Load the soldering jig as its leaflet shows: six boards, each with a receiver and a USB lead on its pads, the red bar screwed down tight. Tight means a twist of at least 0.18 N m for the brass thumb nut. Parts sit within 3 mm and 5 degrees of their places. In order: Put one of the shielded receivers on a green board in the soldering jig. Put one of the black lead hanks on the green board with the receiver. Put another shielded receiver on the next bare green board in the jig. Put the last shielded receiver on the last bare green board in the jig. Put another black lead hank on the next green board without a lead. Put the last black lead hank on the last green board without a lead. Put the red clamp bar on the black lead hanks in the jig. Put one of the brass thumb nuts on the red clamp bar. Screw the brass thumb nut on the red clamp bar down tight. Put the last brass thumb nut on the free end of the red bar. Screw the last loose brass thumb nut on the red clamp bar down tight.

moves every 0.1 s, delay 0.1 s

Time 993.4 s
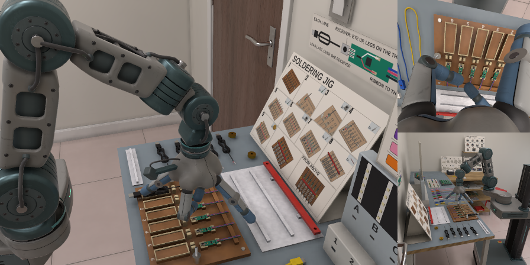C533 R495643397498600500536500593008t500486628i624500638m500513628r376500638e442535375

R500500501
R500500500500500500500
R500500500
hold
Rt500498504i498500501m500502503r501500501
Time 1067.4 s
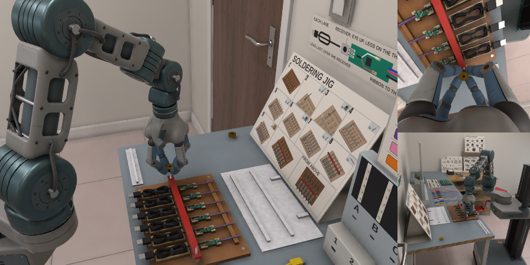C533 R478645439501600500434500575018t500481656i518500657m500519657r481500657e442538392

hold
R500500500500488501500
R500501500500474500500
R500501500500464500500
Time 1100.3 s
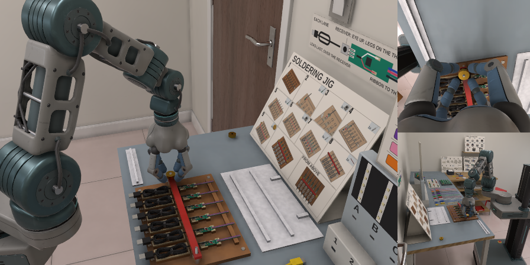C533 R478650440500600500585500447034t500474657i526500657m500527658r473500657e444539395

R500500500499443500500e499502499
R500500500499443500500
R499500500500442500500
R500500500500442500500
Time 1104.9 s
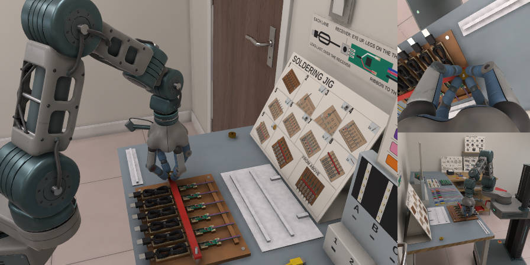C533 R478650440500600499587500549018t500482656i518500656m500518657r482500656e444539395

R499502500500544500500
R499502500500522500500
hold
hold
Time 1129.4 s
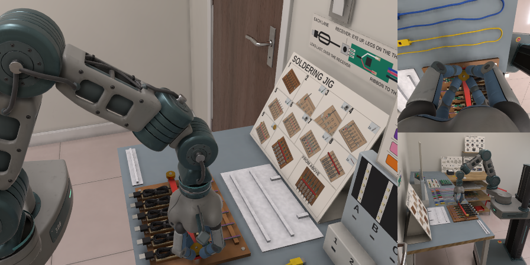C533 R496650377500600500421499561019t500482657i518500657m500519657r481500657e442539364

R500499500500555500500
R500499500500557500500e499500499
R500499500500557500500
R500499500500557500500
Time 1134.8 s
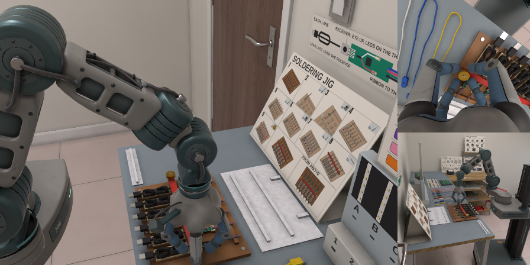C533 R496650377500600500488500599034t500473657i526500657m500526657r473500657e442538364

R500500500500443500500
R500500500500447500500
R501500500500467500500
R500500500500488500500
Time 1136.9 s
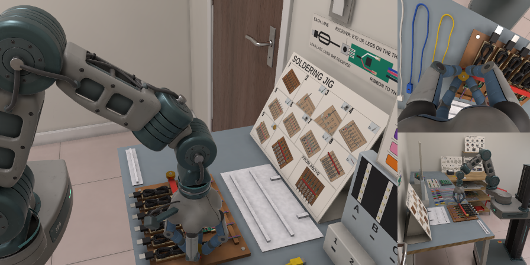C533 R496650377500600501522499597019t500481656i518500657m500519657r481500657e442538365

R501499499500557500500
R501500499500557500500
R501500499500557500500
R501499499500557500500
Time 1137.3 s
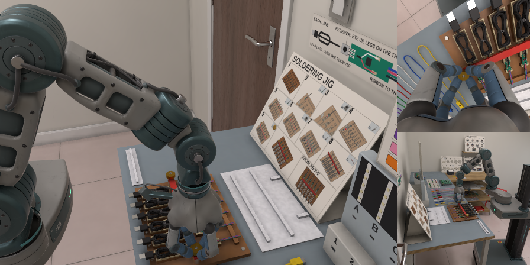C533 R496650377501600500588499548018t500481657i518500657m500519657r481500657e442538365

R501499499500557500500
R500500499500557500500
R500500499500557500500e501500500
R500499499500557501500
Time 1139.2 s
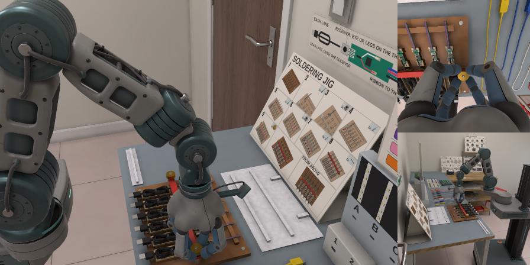C533 R496650377500600500448500415022t500479657i520500657m500520658r478500657e444536369

hold
Ri503500500m500503500
Rt500499500i503500500m500503500
R501500500500488500500t500499500
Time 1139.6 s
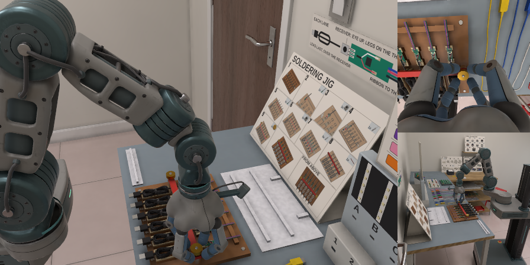C533 R496650377500600500448500415030t500475657i524500657m500524657r475500657e444536369

R500500500500465500500r499500500e499503495
R500500500500449500500
R500499500500444500500
R500499501500443500500
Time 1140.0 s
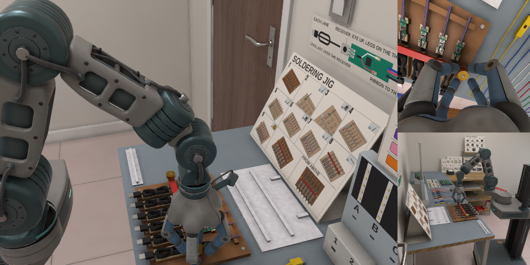C533 R496650377500600500499500400033t500474657i526500657m500526658r474500657e444536368

R500500500500443500500
R500500499500444500500
R500500500500444500500
R500500501500443500500
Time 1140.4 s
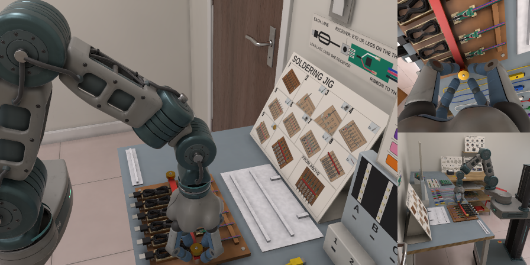C533 R496650377500600500574499433033t500474657i526500657m500526658r474500657e443537367

R500500500500443500500
R500500500500443500500
R500500500500443500500
R500500500500444500500e498504495
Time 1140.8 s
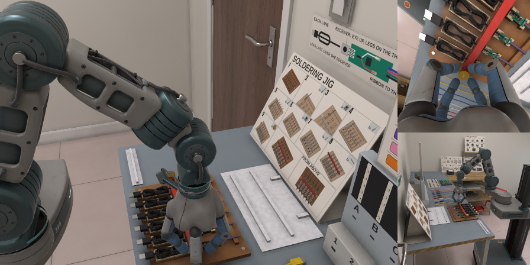C533 R496650377501600500599499511033t500474657i526500657m500526658r474500657e443537366

R500500500500444500500
R500499499500443500500
R500499500500443500500
R500500500499444500500
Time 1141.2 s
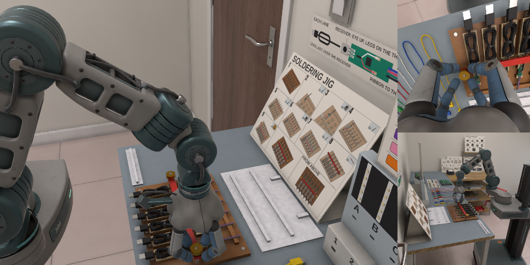C533 R496650377500600501558499581033t500474657i526500657m500526658r474500657e442539364

R500500500500444500500
R500500501500443500500
R500500500500443500500
R500500500500443500500
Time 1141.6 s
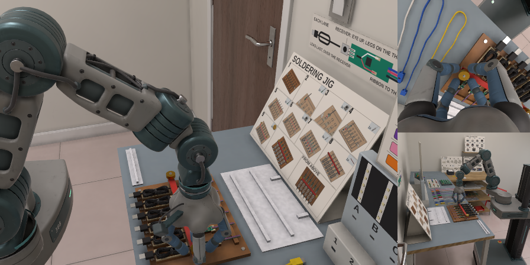C533 R496650377500600501478499598033t500474657i526500657m500526658r474500657e442539364

R500500500500443500500
R500500500500456499500
R500499500500479499500
hold
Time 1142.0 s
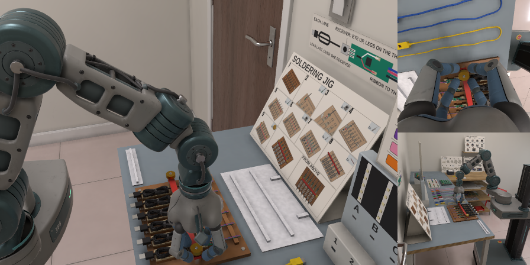C533 R496650377500600500420500560033t500474657i526500657m500526658r474500657e442539364

R500500500500500500500
hold
Rt500504500i496500500m500495500r504500500
hold
Rt500504500i496500500m500495500r504500500
Rt500504500i496500500m500495500r504500500
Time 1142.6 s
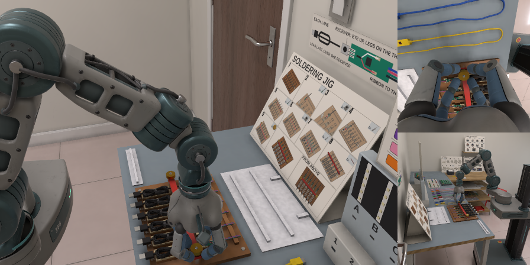C533 R496650377500600500419500559027t500477657i523500657m500523658r476500657e442539364

Rt500504500i496500500m500499499r504500500
Rt500502500i496500500m500500499r502500500
R500500500500512500500t500502499i497500498m500494497r504500498
R500500500500535500500t500508496i488500494m500484493r513500493
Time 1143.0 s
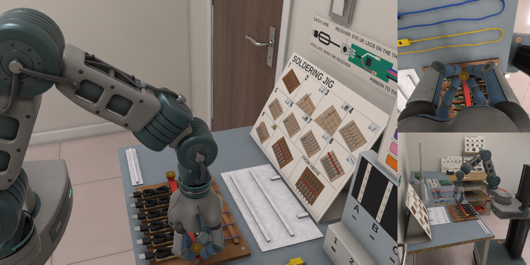C533 R496650377500600500421500561023t500480658i520500658m500522658r478500658e442539364

R500500500500551500500t500513493i480500489m500476488r522500488e499501499
R500500500500556500500t500515492i478500487m500475487r523500487
R500500500500557500500r522500488
R500500500500557500500
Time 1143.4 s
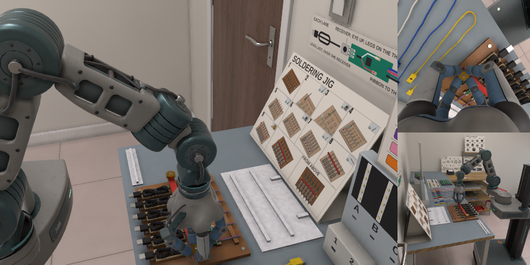C533 R496650377500600500481500598019t500482656i518500656m500519657r481500656e442539364

R500499500500557500500i479500488
R501499500500557500500
R501500500500557500500
R501500499500557500500
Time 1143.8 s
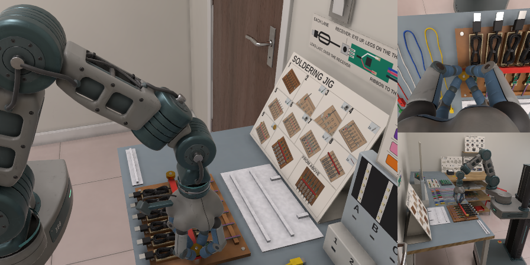C533 R496650377500600500561500579019t500482656i518500656m500519657r481500656e442538365

R501499499500557500500
R501499499500557500500e500501499
R501500499500557500500
R501500499501557500500
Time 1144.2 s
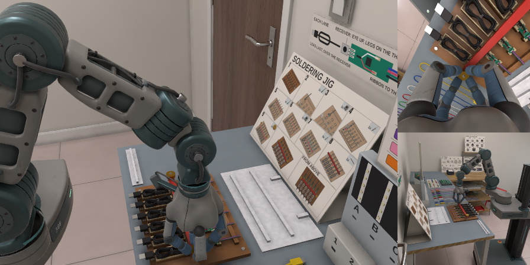C533 R496650377500600500600500507019t500482656i519500656m500519657r481500656e443538365

R501500499500557500500
R500499499500557500500
R500500499500557500500
R500500499500557500500
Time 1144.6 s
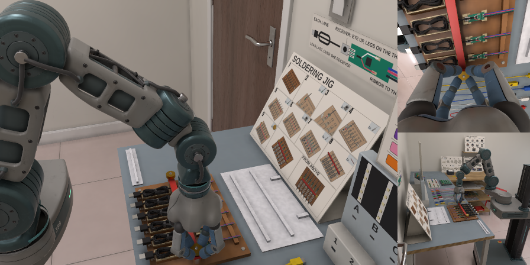C533 R496650377500600500572500430019t500482656i518500656m500519657r481500656e443537366

R500500499500557500500
R500500499500557500500
R500500499500557500500
R500500499500557500500e500500501
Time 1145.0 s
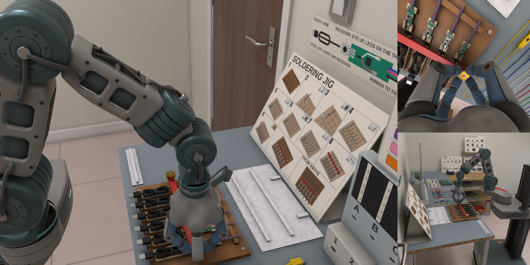C533 R496650377500600500496500400018t500482656i518500656m500519657r481500656e444536368

R500500499500544500500
R500500499500521500500
R500500499500506500500
hold
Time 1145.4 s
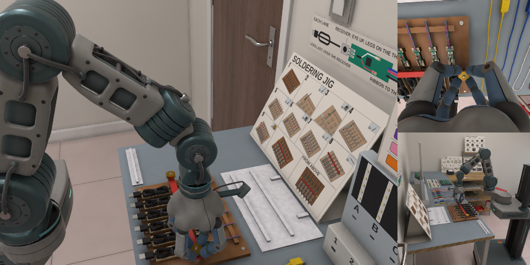C533 R496650377500600500448500415018t500482656i518500656m500519657r481500656e444536368

hold
Rt500507497i489500495m500488495r511500495
Rt500499500i501500500m500500501r499500500
Rt500498500i502500500m500502500r498500500
Rt500496500i504500500m500504500r496500500
Ri504500500m500504499
Ri503500500
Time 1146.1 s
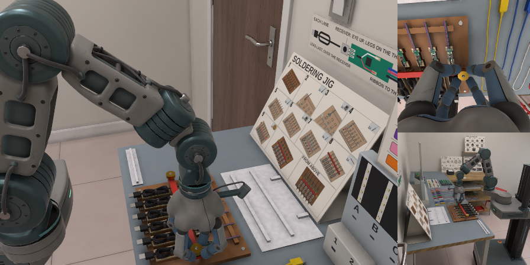C533 R496650377500600500447500415024t500478657i521500657m500521658r478500657e444536368

Rt500499500i502500500m500503500
Rt500498500i502500500r498500500
R500499500500487500500
R500499500500465500500t500498500i502500500m500501500
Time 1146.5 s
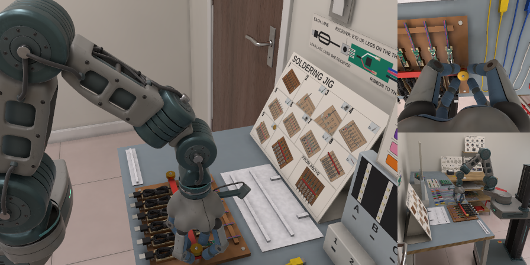C533 R496650377500600500449500414031t500475657i525500657m500525657r475500657e444536368

R500500500500449500500t500499501i501500501
R500500500500444500500t500499501i501500501
R500500500500443500500
R499500500500443500500
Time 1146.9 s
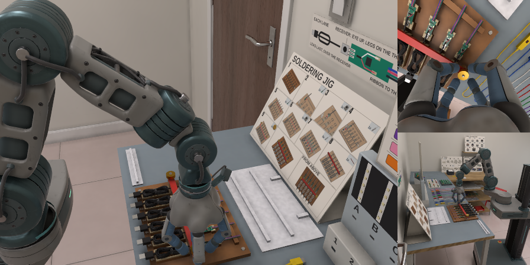C533 R496650377500600500520500402033t500474658i526500658m500526657r474500657e444537368

R500500500500443500500
R500500500500443500500
R500500500500443500500
R500500500500443500500
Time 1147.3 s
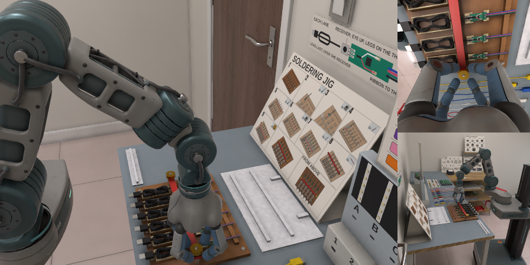C533 R496650377500600500587500450033t500474658i526500658m500526657r474500657e443537367

R500500500500443500500
R500500500500443500500e498503495
R500499500500443500500
R499499500500443500500
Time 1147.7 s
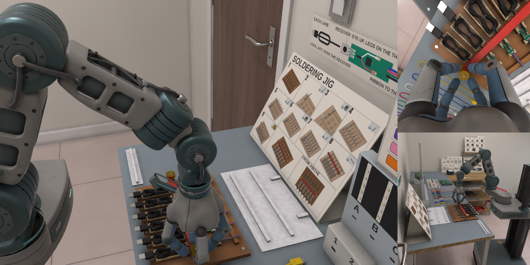C533 R496650377500600500595500532033t500474658i526500658m500526657r474500657e443538365

R500500501500443500500
R501500500500443500500
R500500499500443500500
R500500500500444500500
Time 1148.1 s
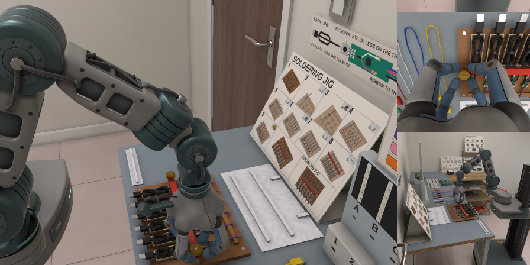C533 R496650377500600501539499592033t500474658i526500658m500526657r474500657e442538364

R500500501500444500500
R500500500500443500500
R500500500500443499500
R500500500500443499500e497503498
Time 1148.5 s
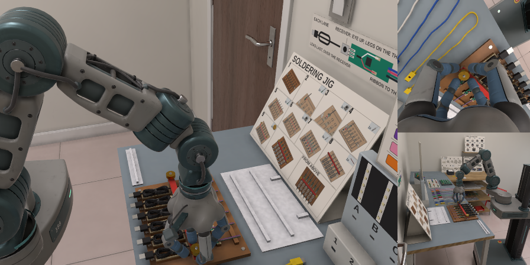C533 R496650377499600501457499590033t500474658i526500658m500526657r474500657e442539364

R500499500500456500500
R500499500500478500500
hold
hold
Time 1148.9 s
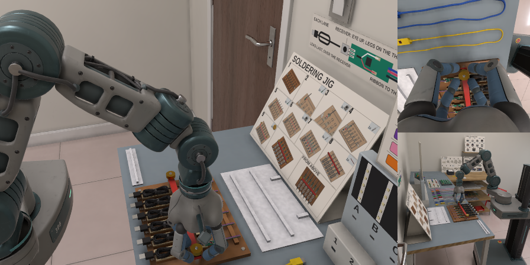C533 R496650377500600501418499558033t500474658i526500658m500526657r474500657e442540363

hold
Rt500505500i495500500m500495500r504500501
hold
Rt500506500i494500500m500495500r504500500
Rt500506500i494500500m500495500r506500500
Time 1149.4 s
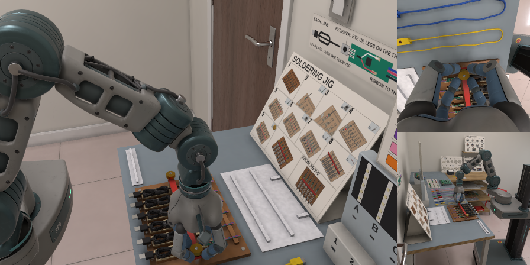C533 R496650377500600501418499558027t500477658i523500658m500523657r477500658e442540363

Rt500506500i494500500m500499500r506500500
Rt500503498i496500498m500496498r504500498
Rt500509495i487500493m500486493r513500493
R499501500t500514492i478500487m500477488r521500487
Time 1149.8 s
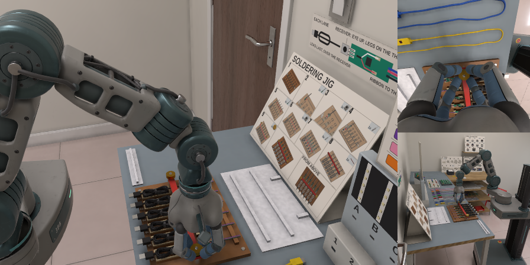C533 R496650377500600501418500558022t500481658i520500659m500522658r479500659e441540363

R499500500500512500500t500516491i476500486m500476486r524500486
R500500500500535500500m500477487r523500487
R500500500500551500500t500515492
R500499500500557500500
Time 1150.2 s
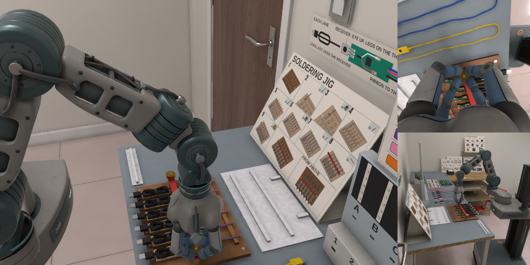C533 R496650377500600501434499575018t500482657i518500657m500520657r481500657e442539364

R500500500500557500500
R500500500500557500500
R500499500500557500500e500501500
R501500500500557501500
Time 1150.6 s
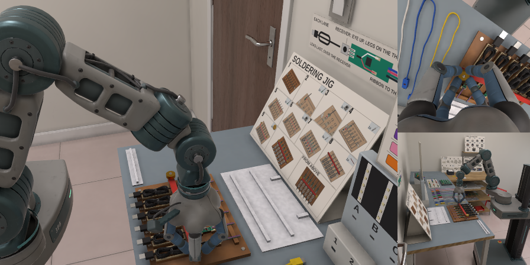C533 R496650377501600500512499599018t500482657i518500657m500520657r481500657e442538364

R501500500500557500500
R501500500500557500500
R501499500500557500500
R501500499500557500500
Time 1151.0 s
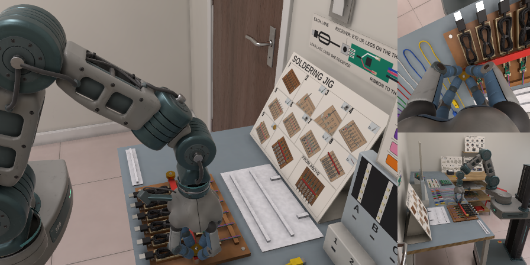C533 R496650377500600500582500557018t500482657i518500657m500520657r481500657e442538365

R501500499500557500500
R501500499500558500500
R501500499500558500500e500500500
R501500499500557500500
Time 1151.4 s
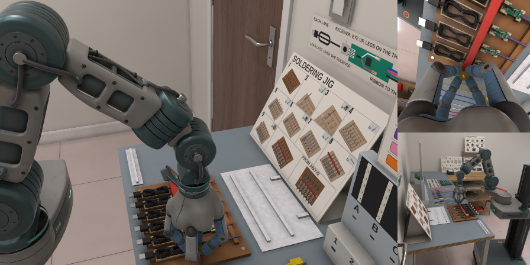C533 R496650377500600500597500477018t500482657i518500657m500520657r481500657e443537366

R501500499500557500500
R501500498500557500500
R500500498500557500500
R500500498500557500500
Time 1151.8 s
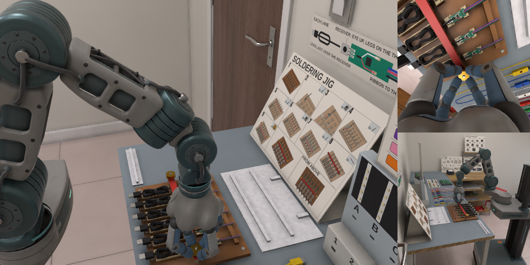C533 R496650377500600500547500412018t500482657i518500657m500519657r481500657e443537367

R500500498499558500500
R500500498499558500500e501499501
R500500498500545500500
R499500498500522500500
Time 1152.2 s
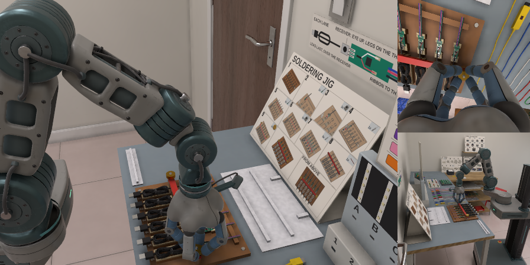C533 R496650377500600500465499406018t500482657i518500657m500519657r481500657e444536368

hold
hold
Rt500511495i482500491m500483491r517500491
Rt500504498i494500497m500494497r506500497
